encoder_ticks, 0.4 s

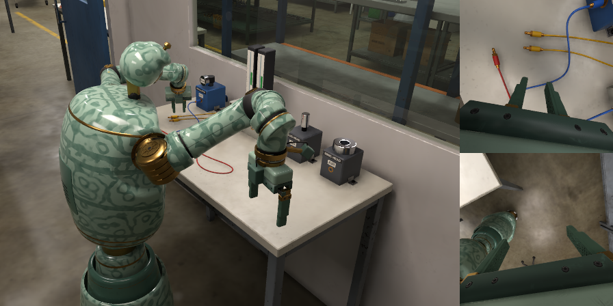R joints 129 9 65 102 13 128 13, 236 -568 294, 0 0 -100, 0 -100 0, 110. L joints 83 83 -66 123 116 -127 153, 422 456 100, 12 33 -94, 95 -33 1, 34. Torso joints 249. Base. Camera -219 -1232 875, 41 77 -49, 89 -46 2
3513,2152,2782,3213,2193,3508,2196,110,2989,2994,1297,3451,3373,599,3791,34,249,0,0,2048

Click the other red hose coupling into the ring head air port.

3512,2151,2782,3213,2194,3509,2196,110,2941,3167,1258,3495,3345,677,3899,34,249,0,0,2048
